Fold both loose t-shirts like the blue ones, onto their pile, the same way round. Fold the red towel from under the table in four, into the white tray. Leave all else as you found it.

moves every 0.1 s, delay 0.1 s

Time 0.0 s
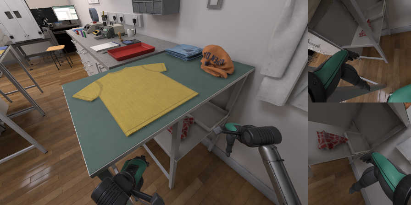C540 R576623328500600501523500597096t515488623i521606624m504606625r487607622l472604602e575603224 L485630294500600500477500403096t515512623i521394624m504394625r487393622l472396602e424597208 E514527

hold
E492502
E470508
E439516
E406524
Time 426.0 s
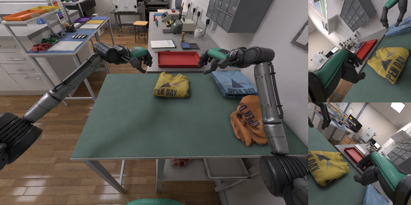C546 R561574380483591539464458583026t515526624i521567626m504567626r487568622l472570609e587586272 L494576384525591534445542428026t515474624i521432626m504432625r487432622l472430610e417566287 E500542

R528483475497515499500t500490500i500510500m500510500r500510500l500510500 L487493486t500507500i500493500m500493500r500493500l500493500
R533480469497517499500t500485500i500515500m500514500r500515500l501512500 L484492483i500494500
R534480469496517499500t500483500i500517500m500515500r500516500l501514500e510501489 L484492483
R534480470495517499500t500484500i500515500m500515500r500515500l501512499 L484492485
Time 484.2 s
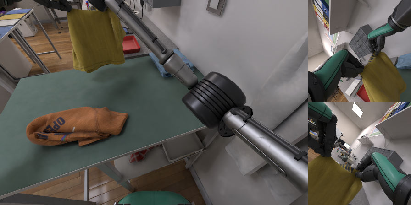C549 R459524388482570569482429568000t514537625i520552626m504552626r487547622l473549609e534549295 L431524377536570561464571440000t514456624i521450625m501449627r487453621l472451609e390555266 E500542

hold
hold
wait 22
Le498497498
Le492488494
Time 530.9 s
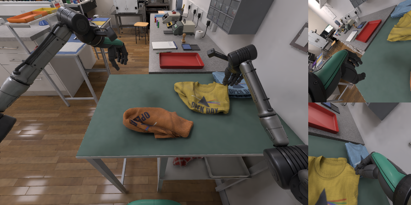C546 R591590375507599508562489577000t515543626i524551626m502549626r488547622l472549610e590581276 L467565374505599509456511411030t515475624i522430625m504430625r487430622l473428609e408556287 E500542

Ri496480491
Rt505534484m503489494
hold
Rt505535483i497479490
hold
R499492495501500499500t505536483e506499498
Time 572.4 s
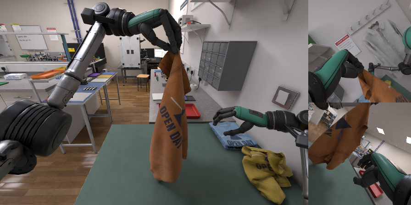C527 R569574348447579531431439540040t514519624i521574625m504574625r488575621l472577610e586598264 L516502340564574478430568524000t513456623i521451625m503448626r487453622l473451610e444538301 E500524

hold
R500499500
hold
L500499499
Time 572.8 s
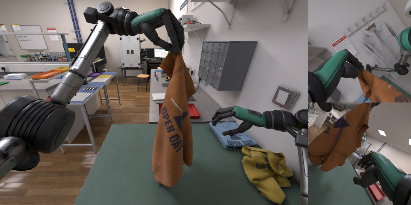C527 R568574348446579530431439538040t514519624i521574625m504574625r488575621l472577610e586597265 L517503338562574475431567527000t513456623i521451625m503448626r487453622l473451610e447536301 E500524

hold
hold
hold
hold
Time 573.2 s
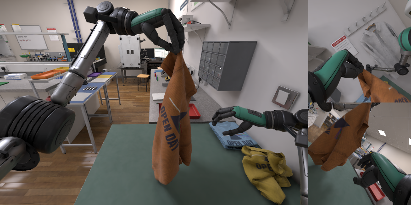C527 R568574348446579530431439538040t514519624i521574625m504574625r488575621l472577610e586597265 L517502338562574476431567527000t513456623i521451625m503448626r487453622l473451610e447536301 E500524

hold
hold
hold
hold
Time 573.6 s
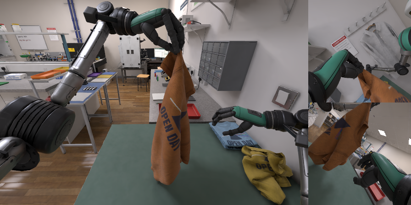C527 R568574348446579530431439538040t514519624i521574625m504574625r488575621l472577610e586597265 L517502338562574476431567527000t513456623i521451625m503448626r487453622l473451610e447536301 E500524

hold
hold
hold
hold
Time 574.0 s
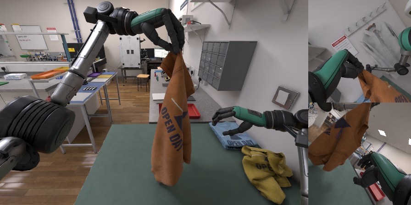C527 R568574348446579530431439538040t514519624i521574625m504574625r488575621l472577610e586597265 L517502338562574476431567527000t513456623i521451625m503448626r487453622l473451610e447536301 E500524

hold
hold
hold
hold
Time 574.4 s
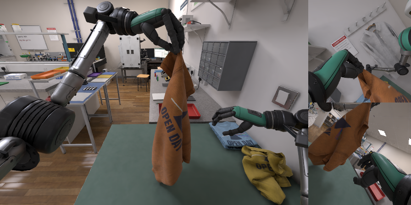C527 R568574348446579530431439538040t514519624i521574625m504574625r488575621l472577610e586597265 L517502338562574476431567527000t513456623i521451625m503448626r487453622l473451610e447536301 E500524

hold
hold
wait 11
R499500500496501505500t501498500i500502500m500502500r500502500l500502500 L500499498501502500500
R498501500492503509500t501493500i500508500m500507500r500507500l500507500 L500499495e498497501
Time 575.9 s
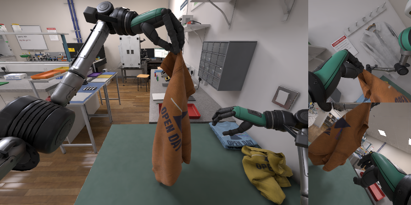C527 R568574348446579530431439538040t514519624i521574625m504574625r488575621l472577610e586597265 L517502338562574476431567527000t513456623i521451625m503448626r487453622l473451610e447536301 E500524

R498501500490503510500t500492500m500507500r500507500 L500499494500502500500e494498500
R498501500490503510500l500505499 L499499494500503500500e496497500
R498501500491504510500 L499498494500503500500
R499501500491504509500 L500498494500503501500
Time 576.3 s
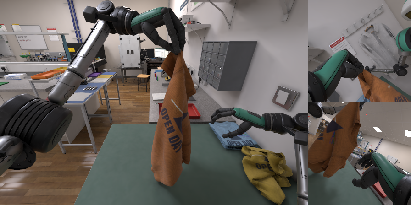C527 R567574348436574522442435549054t515512624i521581625m504581625r488582621l472584609e584598265 L517502336561575474432566530000t513456623i521451625m503448626r487453622l473451610e446535301 E500524

R499501499490503509500 L500498494500503501500
R498501499490503510500 L500498494e498497501
R498501500491504510500 L500499494500502500500e497497501
R498501500491504510500 L499499494500503500500e496496500
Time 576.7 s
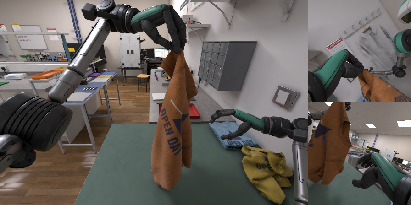C527 R566574348426565514456436563056t515511624i521582625m504582625r488582621l472585609e581600263 L516502333559576471432566533000t513456623i521451625m503448626r487453622l473451610e445534301 E500524

R498502499490503510500 L500499495500503500500e499497500
R498502499490503510500 L500498495500502500500
R499501500491504510500e498503493 L500498494501502501500
R499501500491504509500e503503489 L500499494501503501500
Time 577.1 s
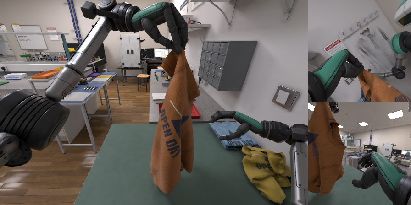C527 R565574347417555509469440574056t515511624i521582625m504582625r488582621l472585609e579602261 L516501331558576469433565536000t513456623i521451625m503448626r487453622l473451610e445533301 E500524

R498502499490503509500 L500499494500503500500
R498502499490503510500 L500499494500503500500
R498501499490504510500 L500498494500503501500
R497502499490503509500t500498500i500503500m500503500r500503500l501502500e499504491 L500498494500502501500
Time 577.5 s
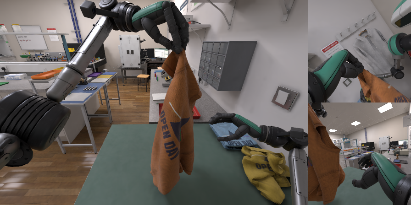C526 R564575347411545506479447583056t515511624i521582625m504582625r488582621l472585609e578604259 L516501329556576467434565539000t513456623i521451625m503448626r487453622l473451610e445533301 E500524

R496503499490499507500 L500499493501503500500
R495502499489494504500 L500499492501504500500
R494502499488492503500 L500499492500504501500
R494502499488492503500 L499499492500504501500
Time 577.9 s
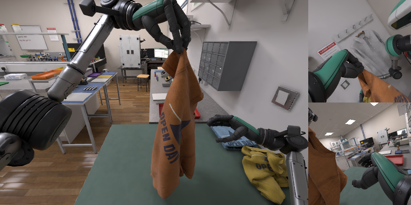C526 R562576346407536498483460590060t515509624i521584625m504584625r488585621l473587609e579604258 L516501326554577466436564542000t513456623i521451625m503448626r487453622l473451610e446533301 E500524

R494502499488492503500 L499499492500504501500
R494502498488492503500 L499499491500504501500e498499499
R494502498488492503500 L500498491501504500500e496497499
R494502498489492503500 L500498491501503500500e497498500
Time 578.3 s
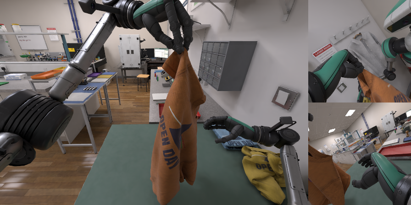C527 R559577345406530481473476593060t515509624i521585625m504585625r488585621l473587609e581601261 L516501322550578463437563546000t513456623i521451625m503447626r487453622l473451610e446533301 E500524

R493502499489492503500 L500499492500504501500e500499499
R493502499488492503500 L500499492500504501500
R494503498488492502500 L500499491500504500500
R495503498489492502500 L500499492500504500500
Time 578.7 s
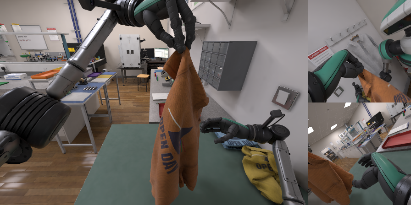C527 R557577344409520464462491592060t515509624i521585625m504585625r488585621l473587609e582599265 L516500318548579461440562550000t513456623i521451625m503447626r487453622l473451610e446532301 E500524

R496501499493495502500 L499499495
hold
hold
hold
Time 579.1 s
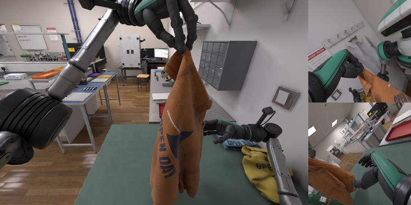C527 R555578343411514456455500589060t515509624i521585625m504585625r488585621l473587609e583597267 L516500316546579459441562552000t513456623i521451625m503447626r487453622l473451610e446532301 E500524

hold
hold
hold
hold
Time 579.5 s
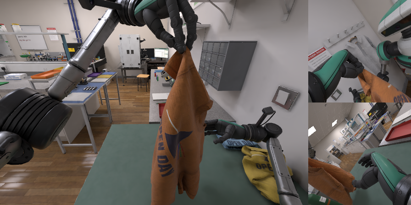C527 R555578343411514456455500589060t515509624i521585625m504585625r488585621l473587609e583597267 L516500316546579459441562552000t513456623i521451625m503447626r487453622l473451610e446532301 E500524

hold
hold
hold
hold
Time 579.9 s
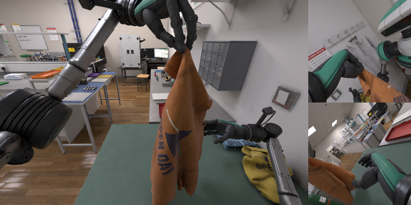C527 R555578343411514456455500590060t515509624i521585625m504585625r488585621l473587609e583597267 L516500316546579459441562552000t513456623i521451625m503447626r487453622l473451610e446532301 E500524

hold
hold
hold
hold
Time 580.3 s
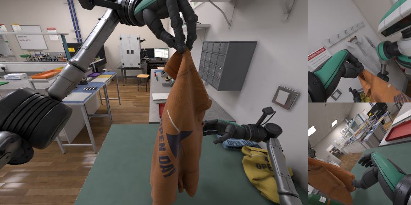C527 R555578343411514456455500590060t515509624i521585625m504585625r488585621l473587609e583597267 L516500316546579459441562552000t513456623i521451625m503447626r487453622l473451610e446532301 E500524

hold
hold
hold
hold
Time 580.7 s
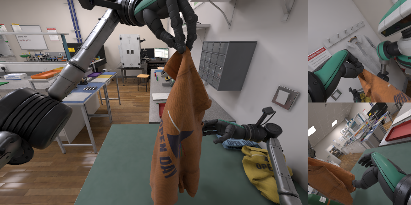C527 R555578343411514456455500590060t515509624i521585625m504585625r488585621l473587609e583597267 L516500316546579459441562552000t513456623i521451625m503447626r487453622l473451610e446532301 E500524

hold
hold
hold
hold
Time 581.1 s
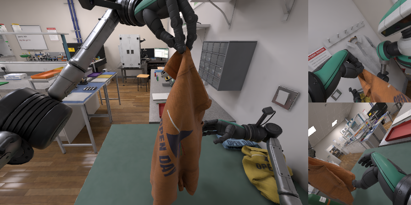C527 R555578343411514456455500590060t515509624i521585625m504585625r488585621l473587609e583597267 L516500316546579459441562552000t513456623i521451625m503447626r487453622l473451610e446532301 E500524

hold
hold
hold
hold
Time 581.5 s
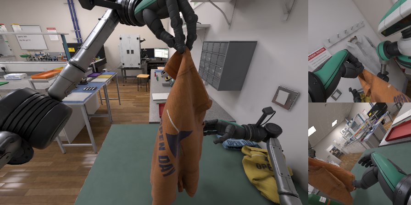C527 R555578343411514456455500590060t515509624i521585625m504585625r488585621l473587609e583597267 L516500316546579459441562552000t513456623i521451625m503447626r487453622l473451610e446532301 E500524

hold
hold
hold
hold
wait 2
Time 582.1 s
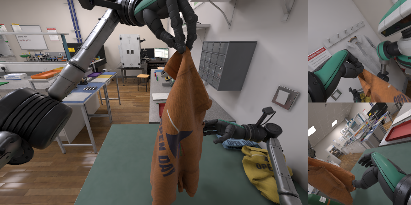C527 R555578343411514456455500590060t515509624i521585625m504585625r488585621l473587609e583597267 L516500316546579459441562552000t513456623i521451625m503447626r487453622l473451610e446532301 E500524

hold
R495499492500495500500t501503500i500498500m500499500r500498500l500498500e506499497
R490499484499490501500t501508500i500496500m500498500e510499495
R488498481499489501500t500503500i500499500m500499500e510499494
R488498481499489501500t500499500i500499500m500498500e509498495
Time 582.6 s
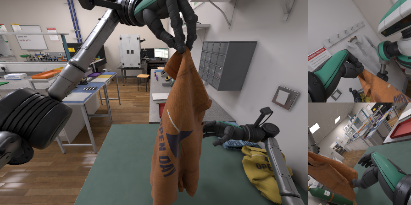C527 R553578338416513448447500585054t515514624i521582625m504583625r488584621l473585609e585597266 L516500316546579459441562552000t513456623i521451625m503447626r487453622l473451610e446532301 E500524

R488498481499488502500e509497496
R488498482499489502500t500500501i500498500m500497500r500497500l500498500e509498496
R487498483500493501500t500504500m500499500
R486499485500497500500t500501500m500499500
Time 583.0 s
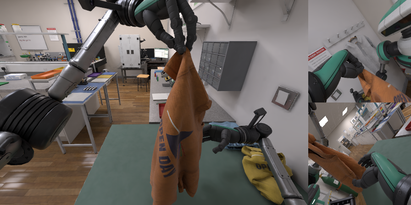C527 R548577330425511435434500575054t515512625i521581625m504581625r488582621l473583609e589596264 L516500316546579459441562552000t513456623i521451625m503447626r487453622l473451610e446532301 E500524

R485499485500498500500
R484499485t500499500
R484499485500499500500
R486500486500498500500
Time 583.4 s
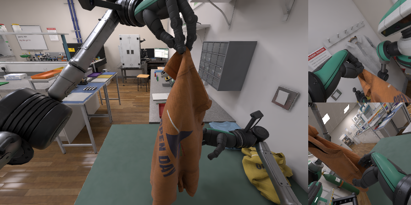C527 R541577323427511433432499574052t515513624i521580625m504581625r488581621l473583609e588600259 L516500316546579459441562552000t513456623i521451625m503447626r487453622l473451610e446532301 E500524

R492500491
R497500497
hold
hold
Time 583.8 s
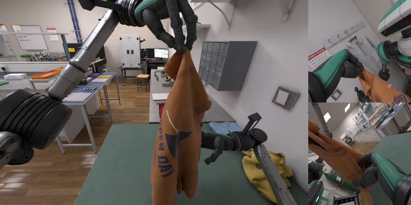C527 R538577320428511432431499572052t515513624i521580625m504581625r488581621l473583609e587601257 L516500316546579459441562552000t513456623i521451625m503447626r487453622l473451610e446532301 E500524

R500499500
R500499500
hold
hold
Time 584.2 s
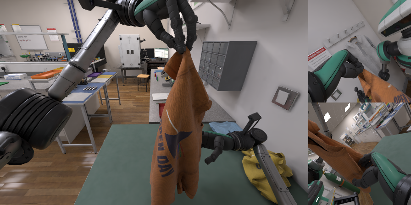C527 R538577320428511432431499572052t515513624i521580625m504581625r488581621l473583609e586601257 L516500316546579459441562552000t513456623i521451625m503447626r487453622l473451610e446532301 E500524

hold
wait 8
Rr500497500l500497500
Rt500506499i500497500m500498499r500495500l500494500
Rt500503500m500497500r500498500l500498500
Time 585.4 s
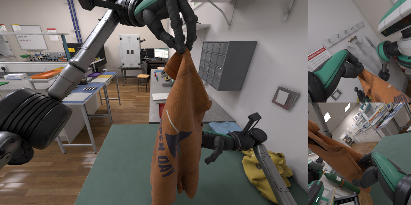C527 R538577320428511432431499572052t515514624i521580625m504581625r488579621l473581609e586601257 L516500316546579459441562552000t513456623i521451625m503447626r487453622l473451610e446532301 E500524

Rt500506500i500497500m500498500r500497500l500497500
Rt500499500i500500501r500500501l500499500
Rt500501500i500499500r500498500l500498500
Rt500507499i500496499m500497499r500496500l500497500
Rt500501500i500497500m500497500r500499500l500501500
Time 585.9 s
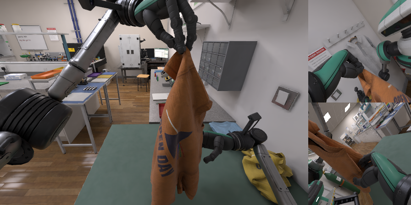C527 R538577320428511432431499572043t515519624i521576625m504578625r488575621l473576609e586601257 L516500316546579459441562552000t513456623i521451625m503447626r487453622l473451610e446532301 E500524

Rt500504500i500497500m500498500r500497500l500497500
Rt500497501i500500501m500499501r500502500l500502500
Rt500500501i500498500m500497500r500499500l500499500
Rt500503500i500498500m500499500r500496500l500496500
Rt500501500i500499500m500499500r500498500l500498500
R499499500t500501500m500499500r500497500l500497500
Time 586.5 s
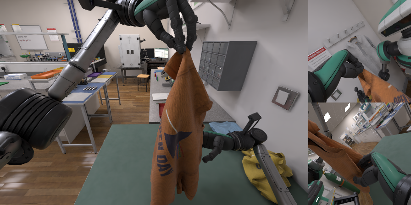C527 R538577320428511432431499572037t515521625i521573625m504574625r488573622l473575609e586601257 L516500316546579459441562552000t513456623i521451625m503447626r487453622l473451610e446532301 E500524

Rt500508498i500496499m500498499r500497500l500497500
Rt500502500i500497500m500497500r500499500l500499500
Rt500503499i500498500m500499500r500497500l500497500
Rt500506499i500497500m500498500
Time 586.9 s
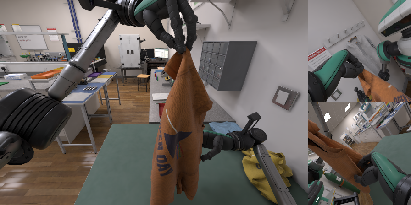C527 R538576320428511432431499572030t515526624i521570625m504572625r488569622l473571609e586601257 L516500316546579459441562552000t513456623i521451625m503447626r487453622l473451610e446532301 E500524

Rt501513497i500493498m500496499r500497500l500497500
Rt501518495i500490498m500495499
Rt502519493i500489497m500493498r500498500l500498500
Rt501515495i500491498m500494499r500497500l500497500
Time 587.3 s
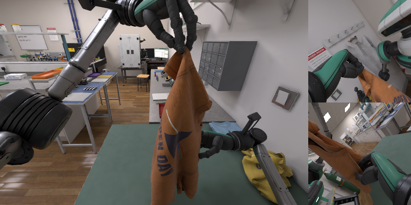C527 R538576320428511432431499572013t516538621i521563624m504568624r488566622l473569609e586601257 L516500316546579459441562552000t513456623i521451625m503447626r487453622l473451610e446532301 E500524

Rt501511496i500492498m500494499r500496500l500496500
R499500499r500496500l500496500
Rt501512495i499489497m500495499r500496500l500496500
hold
